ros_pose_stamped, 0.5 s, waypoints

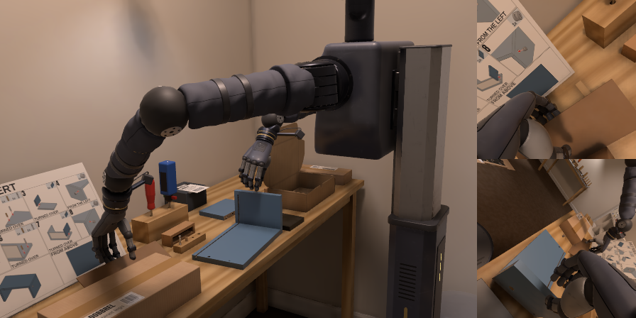R 383 -29 152, 18 6 -98, -24 97 1, 23, tips 15 28 125, 21 66 125, 4 66 126, -12 66 122, -28 69 109. L 505 420 62, -36 0 -93, -93 0 36, 50, tips 15 -14 124, 21 -79 125, 4 -79 125, -13 -80 122, -28 -82 109. Base. Camera -384 1145 569, 56 -79 -23, -82 -57 -4
right_pose: {position: {x: 0.3831, y: -0.0288, z: 0.1521}, orientation: {x: -0.119, y: 0.989, z: 0.017, w: 0.092}}
right_gripper: {position: 0.0230}
right_thumb: {thumb_x: 0.0151, thumb_y: 0.0278, thumb_z: 0.1245}
right_index: {index_x: 0.0212, index_y: 0.0660, index_z: 0.1250}
right_middle: {middle_x: 0.0041, middle_y: 0.0656, middle_z: 0.1256}
right_ring: {ring_x: -0.0125, ring_y: 0.0664, ring_z: 0.1218}
right_little: {little_x: -0.0280, little_y: 0.0690, little_z: 0.1093}
left_pose: {position: {x: 0.5052, y: 0.4204, z: 0.0615}, orientation: {x: 0.695, y: -0.696, z: -0.128, w: 0.129}}
left_gripper: {position: 0.0497}
left_thumb: {thumb_x: 0.0153, thumb_y: -0.0141, thumb_z: 0.1240}
left_index: {index_x: 0.0211, index_y: -0.0786, index_z: 0.1255}
left_middle: {middle_x: 0.0041, middle_y: -0.0791, middle_z: 0.1253}
left_ring: {ring_x: -0.0125, ring_y: -0.0803, ring_z: 0.1215}
left_little: {little_x: -0.0276, little_y: -0.0818, little_z: 0.1092}
base: {forward: 0.0000, left: 0.0000, turn_left: 0.000}

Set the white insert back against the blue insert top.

right_pose: {position: {x: 0.3830, y: -0.0287, z: 0.1522}, orientation: {x: -0.119, y: 0.988, z: 0.017, w: 0.092}}
right_gripper: {position: 0.0231}
right_thumb: {thumb_x: 0.0155, thumb_y: 0.0281, thumb_z: 0.1246}
right_index: {index_x: 0.0212, index_y: 0.0661, index_z: 0.1250}
right_middle: {middle_x: 0.0040, middle_y: 0.0653, middle_z: 0.1252}
right_ring: {ring_x: -0.0125, ring_y: 0.0670, ring_z: 0.1218}
right_little: {little_x: -0.0279, little_y: 0.0688, little_z: 0.1093}
left_pose: {position: {x: 0.4982, y: 0.4201, z: 0.0683}, orientation: {x: 0.693, y: -0.695, z: -0.134, w: 0.136}}
left_gripper: {position: 0.0507}
left_thumb: {thumb_x: 0.0154, thumb_y: -0.0140, thumb_z: 0.1240}
left_index: {index_x: 0.0211, index_y: -0.0797, index_z: 0.1255}
left_middle: {middle_x: 0.0041, middle_y: -0.0798, middle_z: 0.1253}
left_ring: {ring_x: -0.0125, ring_y: -0.0801, ring_z: 0.1215}
left_little: {little_x: -0.0280, little_y: -0.0820, little_z: 0.1089}
